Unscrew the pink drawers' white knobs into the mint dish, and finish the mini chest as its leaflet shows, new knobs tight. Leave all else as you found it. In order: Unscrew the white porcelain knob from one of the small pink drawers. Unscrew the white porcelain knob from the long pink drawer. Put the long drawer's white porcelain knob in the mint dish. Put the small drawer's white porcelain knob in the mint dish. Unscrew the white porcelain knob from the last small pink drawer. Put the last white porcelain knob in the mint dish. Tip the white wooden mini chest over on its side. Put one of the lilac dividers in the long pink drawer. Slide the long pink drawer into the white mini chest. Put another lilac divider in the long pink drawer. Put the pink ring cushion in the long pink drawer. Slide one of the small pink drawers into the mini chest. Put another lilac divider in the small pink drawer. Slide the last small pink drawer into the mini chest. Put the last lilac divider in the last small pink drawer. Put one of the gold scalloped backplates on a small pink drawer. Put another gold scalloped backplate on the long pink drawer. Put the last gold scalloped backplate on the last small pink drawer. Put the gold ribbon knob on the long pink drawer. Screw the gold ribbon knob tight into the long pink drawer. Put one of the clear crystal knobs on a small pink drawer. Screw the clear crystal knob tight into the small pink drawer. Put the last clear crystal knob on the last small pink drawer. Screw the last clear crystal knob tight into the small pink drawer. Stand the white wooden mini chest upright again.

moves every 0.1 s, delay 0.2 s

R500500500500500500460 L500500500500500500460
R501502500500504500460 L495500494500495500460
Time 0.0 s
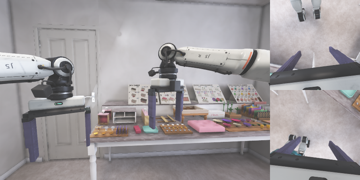C505 R531540338500600500589500545128e588497296 L442555321500600500411500454128e423502249 E473505

R503504500500511500460e505506504 L486501484500489500460
R504507500500517500500e507511508 L476501475500482500500
R505509501500521500460e508513509 L470501468500476500460
R506510502500525500460e509516510 L467502463500473500460
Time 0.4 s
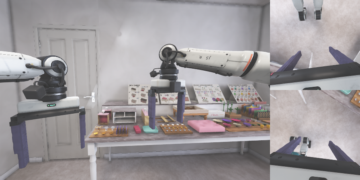C505 R532541338500600500594500535116e589498296 L437556316500600500417500444115e419500246 E473505

R506512501500529500467e510517510 L465502461500472499466
R507513501500530500500 L465502461499472499500e472499461
R507512501500530500500 L465502462499472500500e473504463
R507512501500530500500e509510502 L464502462499472500500e472509463
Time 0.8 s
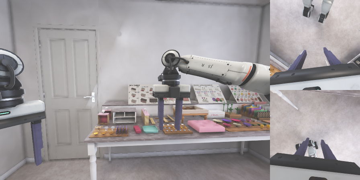C505 R534546338500600500600500495054e593505300 L422557299500600501448501415067e406496228 E473505

R507512501500530500500 L465501461499471500500e472513463
R507513502500531500500e509512503 L465502462499471500500e474518464
R507512501500531500500e509513503 L465502462499472500500e478519464
R507512501500528500500e508509500 L465501462499472501500e480521465
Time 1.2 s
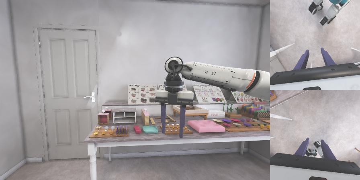C505 R538552339500600500587500450054e597508301 L407558282500600501489501401054e394500211 E473505

R506510501500526500500e507506499 L466501462499473501500e483522467
R505508501500522500500e506509501 L469502467499476500500e485523473
R504507501500518500500e505509502 L475502474499480500500e490519479
R503505501500512500500 L484501483499487500500
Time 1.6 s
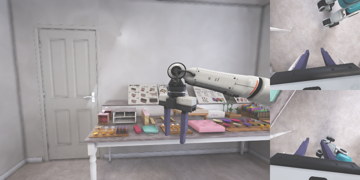C505 R541557339500600500558500419054e601512301 L392558265500600501531501405054e384509194 E473505

hold
hold
L500500500
hold
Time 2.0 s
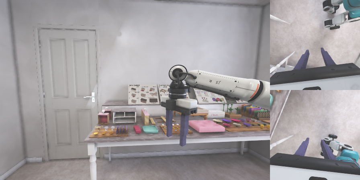C505 R542558339500600500546500411054e602515302 L386559259501600501546500411054e381515188 E473505

B500500499
B500500490
B500500475
R501501500 L501500501 B500500459
R502501500500501501500 B500500446
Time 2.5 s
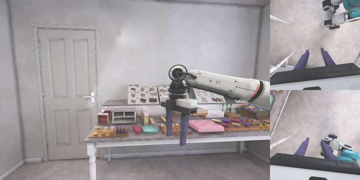C505 R542558339501600500546500411054e602515302 L386559259500600500546500411054e382515188 E473505

L500500501 B500500438
R501500499500500500500 L500500501 B500500435
B500500436
B500500441
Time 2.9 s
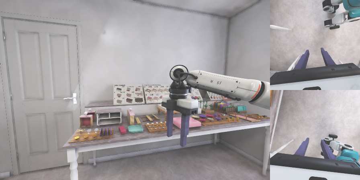C505 R542559339500600500545500411054e603515302 L386559259500600500546500411054e382515188 E473505

B500500450
R499500500 B500500464
B500500480
L499500499 B501500494
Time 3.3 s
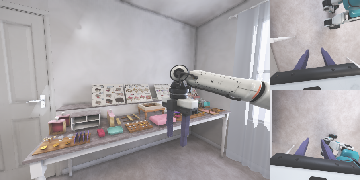C505 R542559339500600500546500411054e603515302 L386559260500600500546500411054e381514188 E473505

R498499501 B506500501
R499500501 L500500499 B513500501
B521500500
B529500500
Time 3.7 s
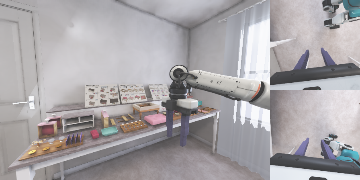C505 R541558339500600500546500411054e602515302 L386559259500600500546500411054e381515189 E473505

B535500500
B541500499
B547500499
B552500499
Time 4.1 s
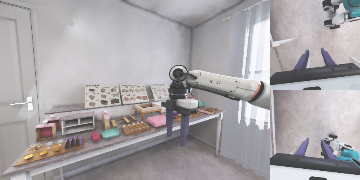C505 R542559339500600500546500411054e602515302 L386559259500600500546500411054e381515188 E473505

B556500500
B560500500
B564500500
B567500499
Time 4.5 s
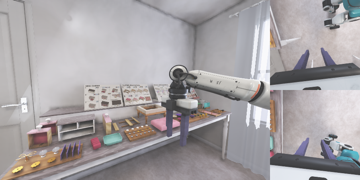C505 R542559339500600500546500411054e602515302 L386559259500600500546500411054e381515188 E473505

B568500499
B569500500
B569500500
B569500499
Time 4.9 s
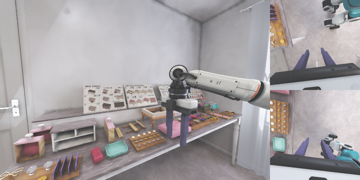C505 R542559339500600500546500411054e602515302 L386559259500600500546500411054e382515188 E473505

B568500499
B566500500
B563500500
B559500500
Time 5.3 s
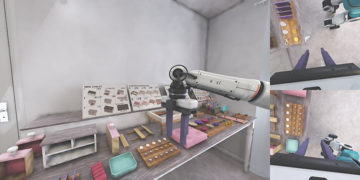C505 R542559339500600500546500411054e602515302 L386559259500600500546500411054e381515188 E473505

B555500500
B550500499
B545500499
B539500500
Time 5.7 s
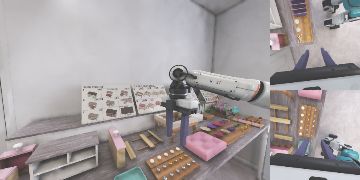C505 R542559339500600500546500411054e602515302 L386559259500600500546500411054e382515188 E473505

B533500500
B526500500
B518500500
R500499499 B511500500
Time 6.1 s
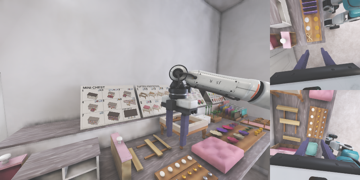C505 R542559339500600500546500411054e602515302 L386559259500600500546500411054e382515188 E473505

R500499499
hold
hold
hold
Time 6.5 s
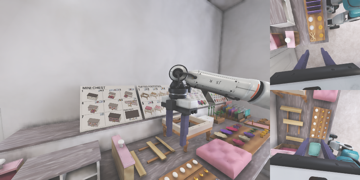C505 R542558339500600500546500411054e602515302 L386559259500600500546500411054e382515188 E473505

hold
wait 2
R500498500 L500498500
R500492500e500492500 L500492500e500492500
R500485500e500484500 L500485500e500484500
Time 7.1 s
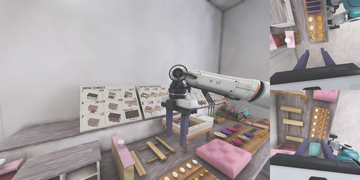C505 R542558339500600500546500411054e602515302 L386559259500600500546500411054e381515188 E473505

R500479500e500479500 L500479500e500479500
R500475500e499477500 L500475500e501477501
R500475500e499478500 L500475500e501478501
R500479500e500480500 L500479500e500480500
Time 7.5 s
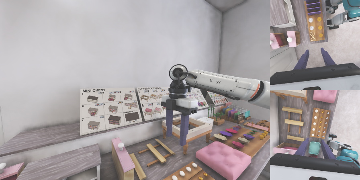C505 R542558339500600500546500411054e602515302 L386558259500600500546500411054e382514188 E473505

R500480500e500480500 L500480500e500480500
R500481500e500480500 L500481500e500480500
R500481500e500480500 L500480500e500480500
R500482500e501481500 L500482500e500481500
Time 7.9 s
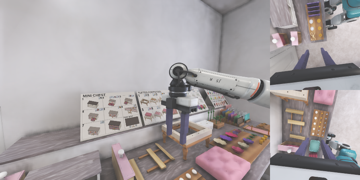C505 R541557339500600500546500411054e602514302 L386557259500600500546500411054e382514188 E473505

R500487500e502483500 L500487500e499483499
R500495500
hold
hold
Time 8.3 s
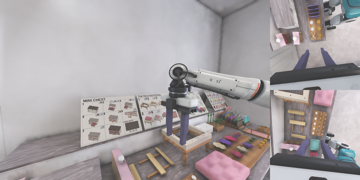C505 R541558339500600500546500411054e602515302 L386558259500600500546500411054e382514188 E473505

hold
hold
R500499500 E502502
E514519
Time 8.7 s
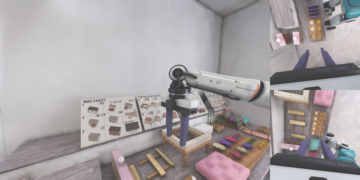C505 R541558339500600500546500411054e602515302 L386558259500600500546500411054e382515188 E473505

E535549
E558582
E575605
E580610
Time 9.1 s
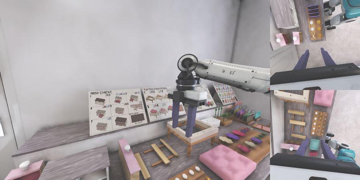C512 R551556335500600500538500407054e608512292 L389556269500600500538500407054e379512198 E478512

E570597
E548566
hold
hold
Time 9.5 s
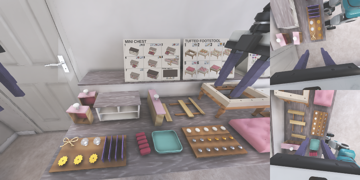C538 R583546315500600500506500400054e623502256 L408546304500600500506500400054e375502241 E497538

hold
hold
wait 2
R495503506500511500500 L502503504500504500500
R490507512500522500500 L504506508500509500500
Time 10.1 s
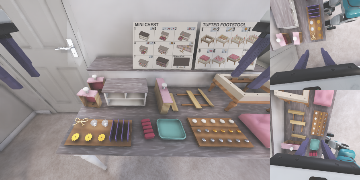C542 R587544311500600500500500400054e624501250 L413544310500600500500500400054e376501249 E500542

R486510516500531500500 L505508511500512500500
R484511519500538500500e487488513 L506509513500514500500
R482512521500541500500e487492517 L507511514500516500500
R481513521501542501500e487496519 L508513515500518500500
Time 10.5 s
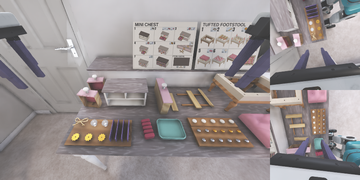C542 R584547315500600500470500405054e622498253 L414547313500600500489500401054e377501251 E500542

R481514522501543501500 L509513518501519500500
R482513522501543500500e484496519 L509513519501520500500
R481512522501543500500e485499520 L508514518500521500500
R481512522501543501500e484500520 L509515518500521499500
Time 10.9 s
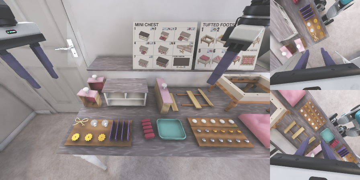C542 R575553325500600500418500442054e614495262 L417552320500600500462500407054e380501257 E500542

R482513521500543501500e484503520 L509515518501521500500
R481513521500543500500e482502520 L508514519501521500500
R481513522501543500500e481501519 L509514519500521500500
R481513522501544500500e482505519 L509514518500520500500
